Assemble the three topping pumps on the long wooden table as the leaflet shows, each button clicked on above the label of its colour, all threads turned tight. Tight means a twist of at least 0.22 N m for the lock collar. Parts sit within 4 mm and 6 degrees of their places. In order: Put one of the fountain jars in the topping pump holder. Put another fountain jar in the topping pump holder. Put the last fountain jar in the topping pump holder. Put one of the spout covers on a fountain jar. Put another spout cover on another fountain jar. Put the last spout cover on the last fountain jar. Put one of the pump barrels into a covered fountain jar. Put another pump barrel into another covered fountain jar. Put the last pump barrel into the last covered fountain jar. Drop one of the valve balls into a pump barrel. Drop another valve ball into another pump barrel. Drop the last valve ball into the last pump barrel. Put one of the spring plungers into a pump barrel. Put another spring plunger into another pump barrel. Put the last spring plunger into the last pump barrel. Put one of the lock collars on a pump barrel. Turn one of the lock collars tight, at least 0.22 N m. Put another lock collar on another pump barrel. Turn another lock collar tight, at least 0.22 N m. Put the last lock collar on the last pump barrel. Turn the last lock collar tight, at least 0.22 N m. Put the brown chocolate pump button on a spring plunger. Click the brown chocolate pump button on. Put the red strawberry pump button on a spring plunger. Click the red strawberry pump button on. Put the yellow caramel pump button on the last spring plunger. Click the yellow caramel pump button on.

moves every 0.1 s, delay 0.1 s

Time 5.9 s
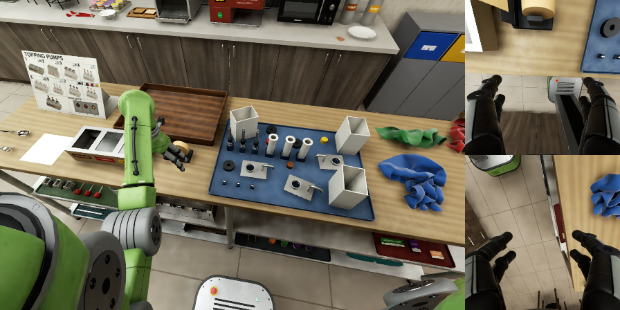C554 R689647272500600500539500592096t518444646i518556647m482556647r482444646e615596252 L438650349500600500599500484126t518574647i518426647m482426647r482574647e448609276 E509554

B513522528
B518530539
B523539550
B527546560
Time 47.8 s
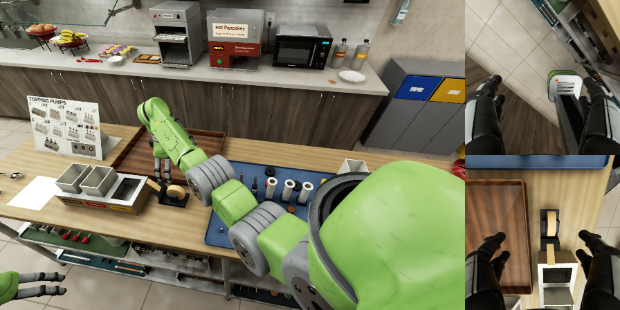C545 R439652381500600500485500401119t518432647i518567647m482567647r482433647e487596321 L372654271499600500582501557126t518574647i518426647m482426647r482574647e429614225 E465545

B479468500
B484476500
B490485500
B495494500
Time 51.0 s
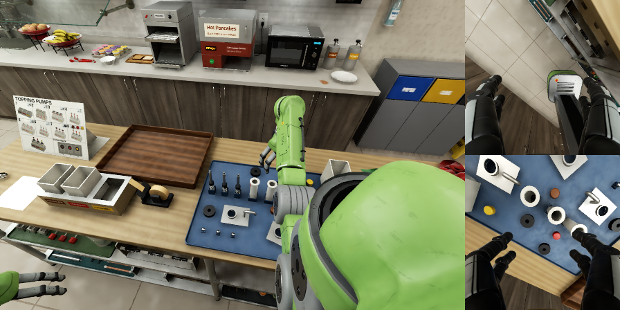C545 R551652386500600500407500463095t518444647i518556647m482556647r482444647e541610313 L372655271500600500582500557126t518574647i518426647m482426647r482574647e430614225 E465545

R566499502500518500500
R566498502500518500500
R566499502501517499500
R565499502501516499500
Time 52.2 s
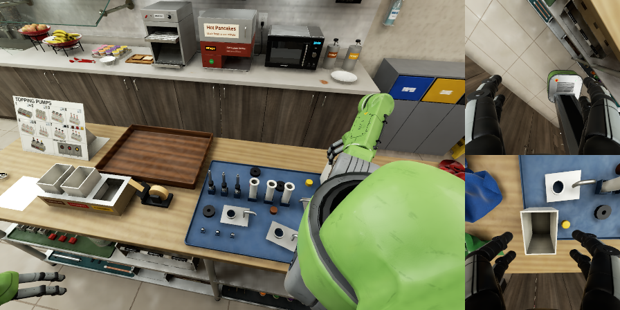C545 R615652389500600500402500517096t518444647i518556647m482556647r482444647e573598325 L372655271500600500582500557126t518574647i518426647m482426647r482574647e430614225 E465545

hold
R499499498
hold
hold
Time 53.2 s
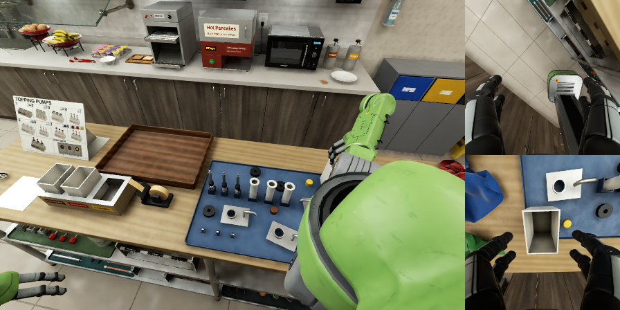C545 R615652390500600500402500518096t518444647i518556647m482556647r482444647e573598325 L372655271500600500582500557126t518574647i518426647m482426647r482574647e430614225 E465545

hold
R500511498
R501524498
R500533498
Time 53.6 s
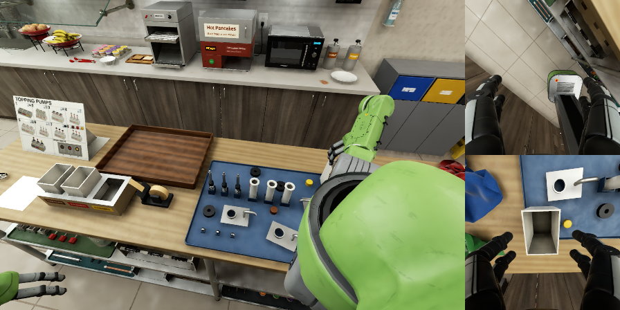C545 R616656390500600500402500517096t518444647i518556647m482556647r482444647e573600325 L372655271500600500582500557126t518574647i518426647m482426647r482574647e430614225 E465545

R500531499500500500500
R499526499
R500517498
R500509498
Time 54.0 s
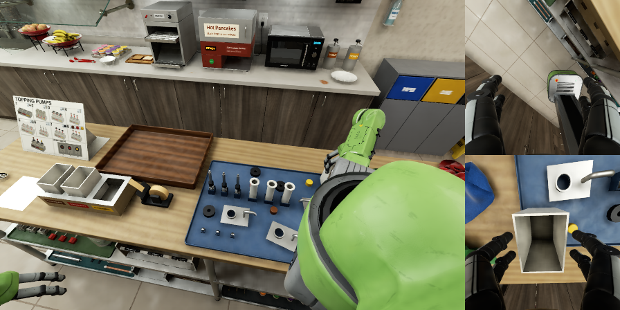C545 R616667390500600499402500517096t518444647i518556647m482556647r482444647e573603325 L372655271500600500582500557126t518574647i518426647m482426647r482574647e430614225 E465545

R500505498
hold
hold
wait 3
Rt500507500i500495500m500495500r500506500
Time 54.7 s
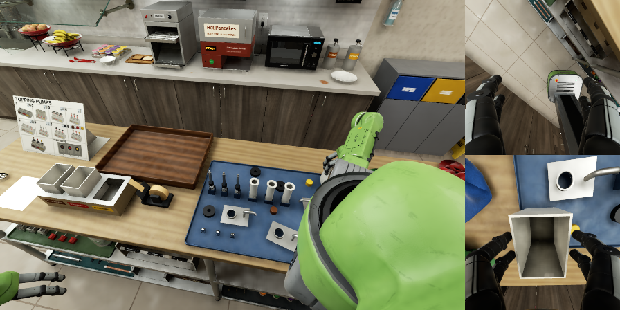C545 R616669390500600500402500517096t518444647i518556647m482556647r482444647e573604325 L372655271500600500582500557126t518574647i518426647m482426647r482574647e430614225 E465545

Rt500513500i500489500m500489500r500511500
Ri500488500m500488500r500512500
Ri500495500m500495500r500505500
Rt500492500i500501500m500501500r500505500
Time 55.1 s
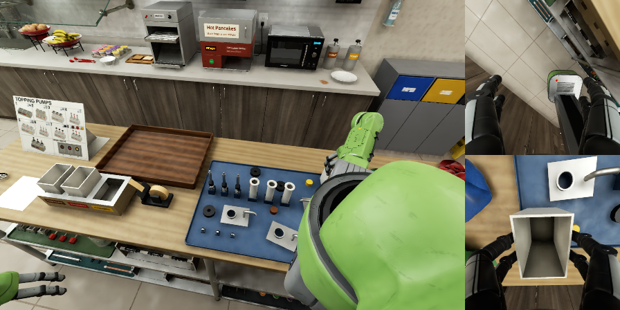C545 R616669390500600500402500517079t518453647i518548647m482548647r482454646e573604325 L372655271500600500582500557126t518574647i518426647m482426647r482574647e430614225 E465545

R499499498t500502500i500486499m500486499r500514499
Rt500513499i500471496m500472496r500528496
Rt500525497i500461492m500461492r500538492
Rt500522497r500539491
hold
Ri500465493m500465493r500538492
Rt500520498i500466493m500466493
R500493498r500537493
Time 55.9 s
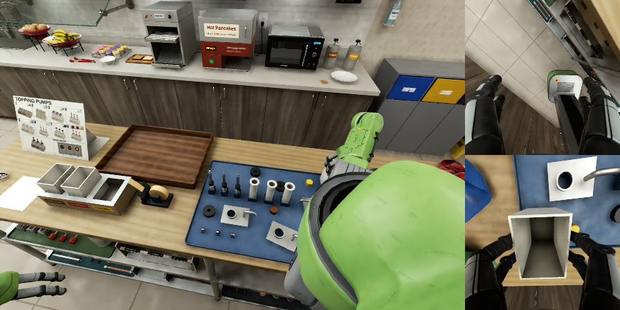C545 R616669390500600500402500517074t518454647i518544646m482544646r482454646e573604325 L372655271500600500582500557126t518574647i518426647m482426647r482574647e430614225 E465545

R500482498
R500468499
R500456499t500519498i500467493m500467493
R499447498
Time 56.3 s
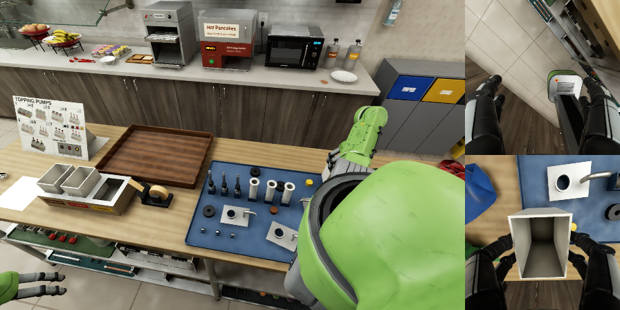C545 R616659390500600500402500517074t518454647i518544646m482544646r482454646e573601325 L372655271500600500582500557126t518574647i518426647m482426647r482574647e430614225 E465545

R499441498
R499442498
R500444499
R500453498
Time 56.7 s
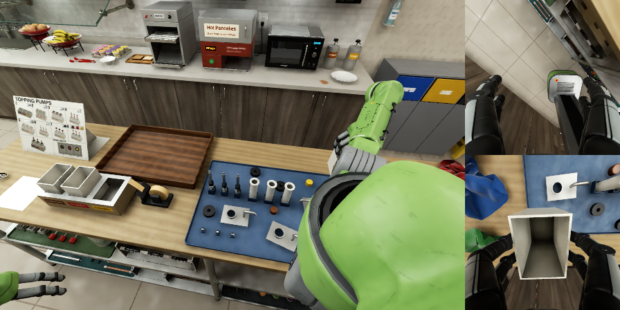C545 R616636390500600500402500518074t518454647i518544646m482544646r482454646e574590326 L372655271500600500582500557126t518574647i518426647m482426647r482574647e430614225 E465545

R500463498
R499474498e500476502 Le500501501
R499482498
R499489498
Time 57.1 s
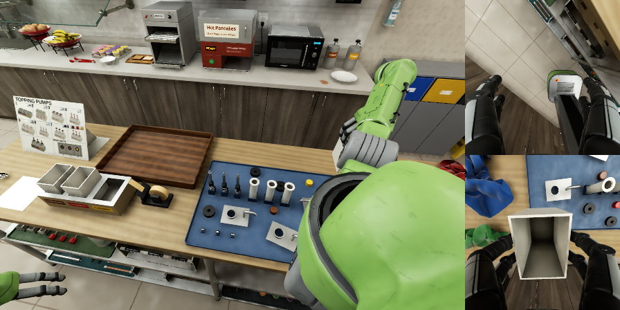C545 R616626390500600500402500517074t518454647i518544646m482544646r482454646e574581327 L372655271500600500582500557126t518574647i518426647m482426647r482574647e430615225 E465545

hold
hold
hold
hold
hold
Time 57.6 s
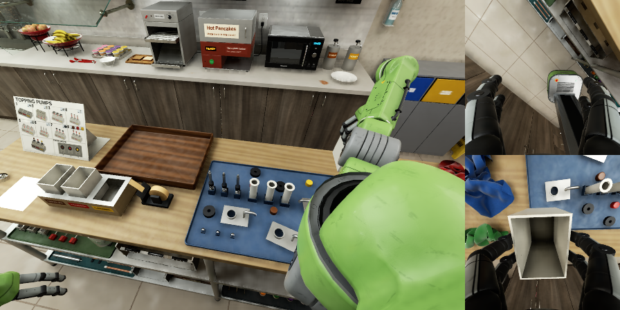C545 R616625390500600500402500517074t518454647i518544646m482544646r482454646e574580327 L372655271500600500582500557126t518574647i518426647m482426647r482574647e430615225 E465545

hold
hold
R499498497
hold
hold
R500498498
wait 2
B503505500
B509515500
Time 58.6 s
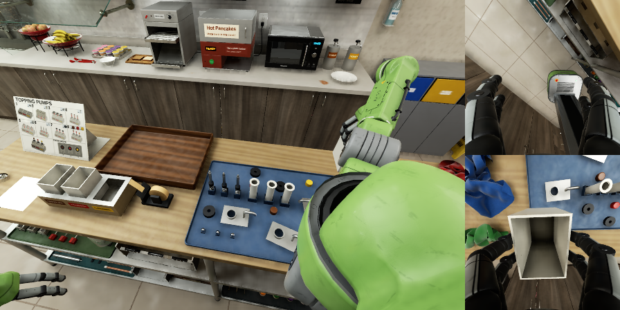C545 R616625389500600500402500518074t518454647i518544646m482544646r482454646e574580327 L372655271500600500582500557126t518574647i518426647m482426647r482574647e429615225 E465545

B516527500
B522537499
B527545499
B531552500
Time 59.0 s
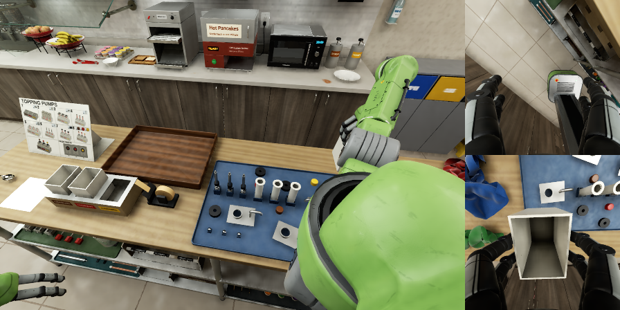C545 R614625389499600500402499517074t518454647i518544646m482544646r482454646e568580326 L370655270499600500582501557126t518574647i518426647m482426647r482574647e423615225 E465545

B534556500
B535558500
B535558499
B533556499
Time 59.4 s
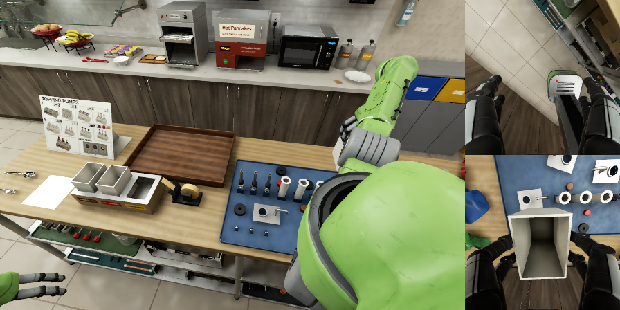C545 R616624390500600500402500517074t518454647i518544646m482544646r482454646e572580327 L372656271500600500582500557126t518574647i518426647m482426647r482574647e427615225 E465545

B531551499
B527544500
B522535500
B515526500
